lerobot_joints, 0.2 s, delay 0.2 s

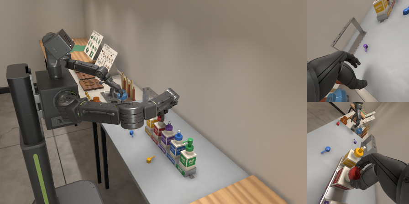R joints 105 55 -109 88 127 -60 -53, 540 -222 157, -1 -2 -100, 25 97 -2, 32, tips 12 17 104, 20 62 105, 5 62 105, -8 34 53, -18 33 48. L joints 83 81 -93 125 72 -47 20, 453 269 89, 0 0 -100, -87 50 0, 45, tips 12 -11 104, 20 -68 105, 5 -68 106, -8 -34 55, -18 -33 50. Torso joints 639. Base. Camera -46 -1177 829, 43 78 -45, 88 -47 4
{"right_j1.pos": 105.0, "right_j2.pos": 54.8, "right_j3.pos": -108.6, "right_j4.pos": 88.4, "right_j5.pos": 127.1, "right_j6.pos": -59.6, "right_j7.pos": -53.2, "right_grip.pos": 40, "right_thumb_x.pos": 12.4, "right_thumb_y.pos": 17.2, "right_thumb_z.pos": 104.1, "right_index_x.pos": 19.8, "right_index_y.pos": 61.8, "right_index_z.pos": 105.1, "right_middle_x.pos": 5.5, "right_middle_y.pos": 62.5, "right_middle_z.pos": 105.0, "right_ring_x.pos": -8.4, "right_ring_y.pos": 33.7, "right_ring_z.pos": 52.8, "right_little_x.pos": -17.6, "right_little_y.pos": 32.9, "right_little_z.pos": 47.9, "left_j1.pos": 83.2, "left_j2.pos": 80.8, "left_j3.pos": -93.2, "left_j4.pos": 124.6, "left_j5.pos": 71.7, "left_j6.pos": -46.9, "left_j7.pos": 19.7, "left_grip.pos": 56, "left_thumb_x.pos": 12.4, "left_thumb_y.pos": -10.6, "left_thumb_z.pos": 104.2, "left_index_x.pos": 19.9, "left_index_y.pos": -68.1, "left_index_z.pos": 105.2, "left_middle_x.pos": 5.4, "left_middle_y.pos": -68.2, "left_middle_z.pos": 105.5, "left_ring_x.pos": -8.3, "left_ring_y.pos": -33.6, "left_ring_z.pos": 55.2, "left_little_x.pos": -17.8, "left_little_y.pos": -33.0, "left_little_z.pos": 49.8, "t1.pos": 639.5, "forward.pos": 0.0, "left.pos": 0.0, "turn_left.pos": 0.0}

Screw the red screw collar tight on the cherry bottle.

{"right_j1.pos": 120.0, "right_j2.pos": 57.9, "right_j3.pos": -125.3, "right_j4.pos": 110.7, "right_j5.pos": 80.0, "right_j6.pos": -44.3, "right_j7.pos": 36.1, "right_grip.pos": 22, "right_thumb_x.pos": 14.3, "right_thumb_y.pos": 31.1, "right_thumb_z.pos": 101.1, "right_index_x.pos": 19.0, "right_index_y.pos": 54.7, "right_index_z.pos": 103.6, "right_middle_x.pos": 5.4, "right_middle_y.pos": 54.2, "right_middle_z.pos": 103.1, "right_ring_x.pos": -8.4, "right_ring_y.pos": 33.7, "right_ring_z.pos": 50.8, "right_little_x.pos": -17.4, "right_little_y.pos": 33.0, "right_little_z.pos": 45.1, "left_j1.pos": 83.1, "left_j2.pos": 80.6, "left_j3.pos": -93.3, "left_j4.pos": 124.5, "left_j5.pos": 71.5, "left_j6.pos": -46.8, "left_j7.pos": 19.8, "left_grip.pos": 56, "left_thumb_x.pos": 12.5, "left_thumb_y.pos": -10.4, "left_thumb_z.pos": 104.1, "left_index_x.pos": 19.9, "left_index_y.pos": -67.6, "left_index_z.pos": 105.2, "left_middle_x.pos": 5.4, "left_middle_y.pos": -68.2, "left_middle_z.pos": 105.5, "left_ring_x.pos": -8.3, "left_ring_y.pos": -33.6, "left_ring_z.pos": 55.0, "left_little_x.pos": -17.6, "left_little_y.pos": -33.0, "left_little_z.pos": 49.9, "t1.pos": 640.5, "forward.pos": 0.0, "left.pos": 0.0, "turn_left.pos": 0.0}
